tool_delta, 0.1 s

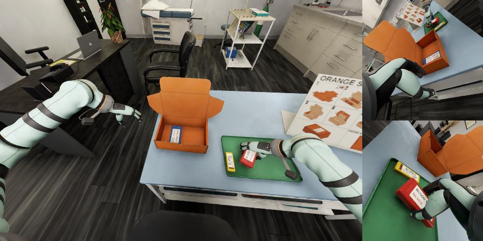R 294 504 231, 8 99 11, -83 0 56, 47, tips 13 10 104, 17 69 106, 3 69 105. L -217 400 325, 0 100 0, -95 0 -32, 42, tips 13 -12 105, 18 -66 105, 4 -67 105. Base. Head 4 40. Camera 542, -1 76 65, 100 1 0

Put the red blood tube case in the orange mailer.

R496501468500500500485t500519497i500490499m500490498 L500500500500500500501t500500500i500500500m500500500 B500500500 E500500
